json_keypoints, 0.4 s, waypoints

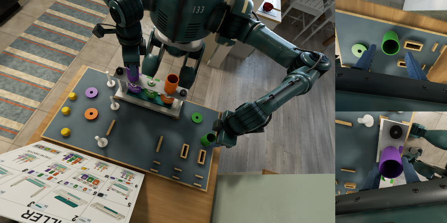R 376 -95 966, -1 0 -100, -91 -41 1, 43. L 492 276 875, 0 0 -100, 100 -3 0, 62. Base. Camera 702 62 1416, -41 2 -91, -28 95 14
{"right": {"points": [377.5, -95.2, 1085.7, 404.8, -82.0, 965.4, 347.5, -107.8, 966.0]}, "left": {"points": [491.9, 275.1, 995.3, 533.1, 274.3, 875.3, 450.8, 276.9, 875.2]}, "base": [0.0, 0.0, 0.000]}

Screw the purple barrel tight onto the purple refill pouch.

{"right": {"points": [375.7, -96.7, 1084.6, 401.9, -92.8, 964.6, 349.3, -100.6, 964.6]}, "left": {"points": [492.1, 274.2, 995.4, 533.2, 273.6, 875.4, 450.9, 276.4, 875.4]}, "base": [0.0, -0.1, 0.000]}
